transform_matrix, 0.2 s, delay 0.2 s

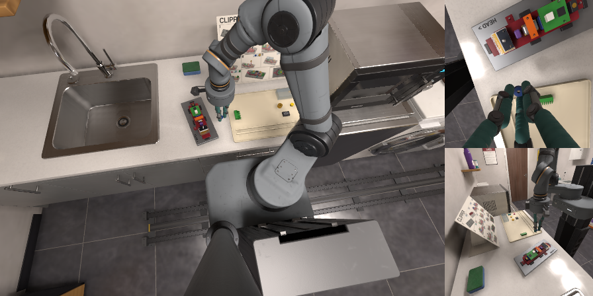R 395 106 111, 0 -1 -100, 85 53 0, 16. Base. Camera -5 160 767, 36 -5 -93, -15 -99 0
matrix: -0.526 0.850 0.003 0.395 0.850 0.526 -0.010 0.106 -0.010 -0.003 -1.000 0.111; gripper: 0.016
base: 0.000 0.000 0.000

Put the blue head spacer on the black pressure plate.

matrix: -0.258 0.966 0.002 0.384 0.966 0.258 -0.003 0.186 -0.003 0.001 -1.000 0.094; gripper: 0.000
